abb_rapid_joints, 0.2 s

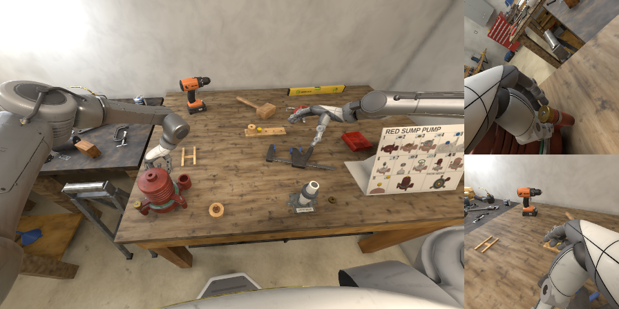R joints 71 95 -86 118 121 -19 18, 576 -332 264, -10 61 -79, 98 17 1, 104, tips 8 -18 128, 25 121 130, 6 121 130, -12 122 126. L joints 85 35 -110 69 -89 92 -43, 595 230 85, -24 -1 -97, 4 -100 0, 31, tips 15 -27 135, 25 -74 135, 7 -74 136, -11 -44 71. Torso joints 893. Base. Camera 134 -12 688, 65 -9 -76, -14 -99 0
T_ROB_R: MoveAbsJ [70.6,94.5,-86.1,118.1,121.2,-18.6,17.6], vmax, fine, tool0;
T_ROB_R: g_MoveTo 103.7;
T_ROB_R: Set_thumb [7.9,-18.2,128.1];
T_ROB_R: Set_index [24.9,121.2,130.2];
T_ROB_R: Set_middle [6.4,121.2,130.4];
T_ROB_R: Set_ring [-11.6,121.7,126.4];
T_ROB_L: MoveAbsJ [84.8,35.4,-110.1,68.9,-89.3,91.7,-42.7], vmax, fine, tool0;
T_ROB_L: g_MoveTo 30.9;
T_ROB_L: Set_thumb [14.6,-27.0,134.6];
T_ROB_L: Set_index [25.1,-74.2,135.1];
T_ROB_L: Set_middle [6.8,-73.9,135.5];
T_ROB_L: Set_ring [-11.0,-43.7,70.9];
Set_torso [892.9];
Set_base [0.0,0.0,0.0];

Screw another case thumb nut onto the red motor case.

T_ROB_R: MoveAbsJ [70.5,94.5,-86.1,118.0,121.3,-18.7,17.5], vmax, fine, tool0;
T_ROB_R: Set_thumb [7.5,-18.7,128.2];
T_ROB_R: Set_index [24.7,120.8,130.1];
T_ROB_R: Set_middle [6.5,121.2,130.1];
T_ROB_L: MoveAbsJ [84.8,35.3,-110.1,68.8,-89.4,91.7,-42.8], vmax, fine, tool0;
T_ROB_L: g_MoveTo 23.4;
T_ROB_L: Set_thumb [15.6,-33.0,134.6];
T_ROB_L: Set_index [25.1,-71.2,136.1];
T_ROB_L: Set_middle [6.8,-69.4,135.5];
T_ROB_L: Set_ring [-11.0,-44.0,70.2];
Set_base [0.0,0.1,0.0];
